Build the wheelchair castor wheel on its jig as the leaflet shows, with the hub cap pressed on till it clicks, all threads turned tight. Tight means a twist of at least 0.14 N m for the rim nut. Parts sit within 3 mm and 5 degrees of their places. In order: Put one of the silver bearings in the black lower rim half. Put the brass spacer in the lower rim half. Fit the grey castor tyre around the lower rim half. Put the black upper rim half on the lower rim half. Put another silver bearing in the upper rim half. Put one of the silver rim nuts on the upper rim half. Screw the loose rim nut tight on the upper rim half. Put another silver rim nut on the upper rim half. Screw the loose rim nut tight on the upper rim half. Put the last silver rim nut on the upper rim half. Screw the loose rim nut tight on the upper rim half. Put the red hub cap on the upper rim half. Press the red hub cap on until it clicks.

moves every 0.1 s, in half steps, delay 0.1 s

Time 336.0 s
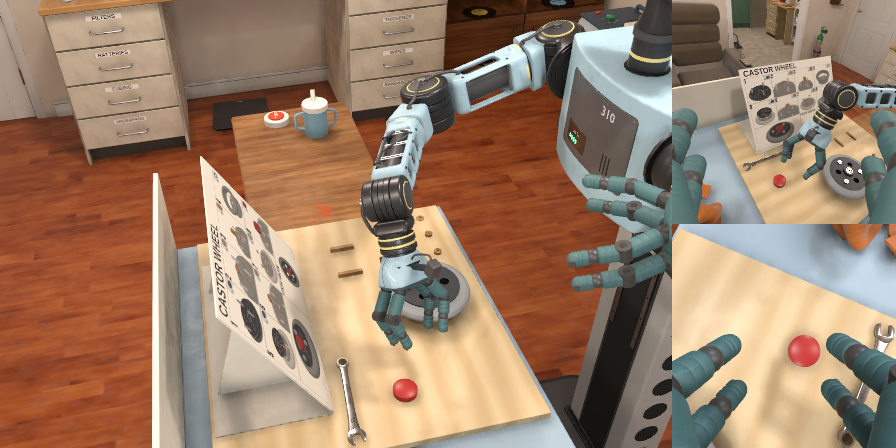C538 R518701437517586452413489451056t519464631i519536631m481535631r481464631e532652537 L562621400412528538536489592112t519566631i519434631m481434631r481566631e633678386

R488498471483598491500e497496510
R490500471483598489500e501494488
R492502471483598489500e508502474
R494516474485588491500e514514465
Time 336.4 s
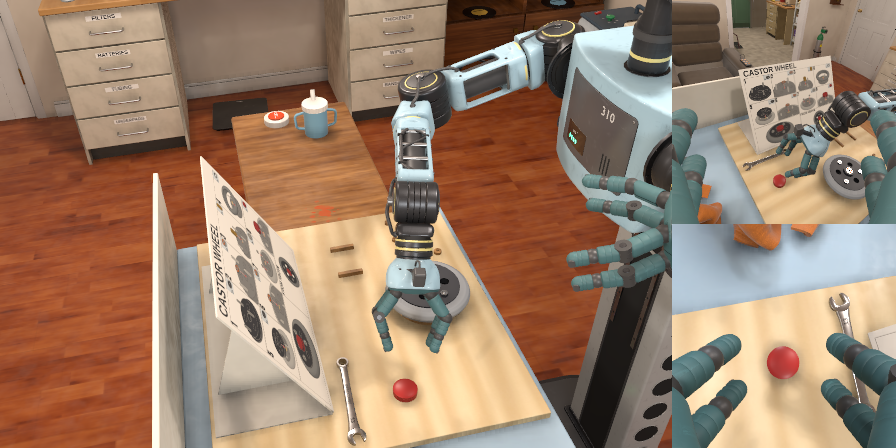C538 R514701431486580442401494516056t519464631i519536631m481535631r481464631e531651538 L562621400412528538536489593112t519566631i519434631m481434631r481566631e633678386

R494538477486570495500e521530459
R495556484490548497500e523536463
R497566492e520536475
R500556500
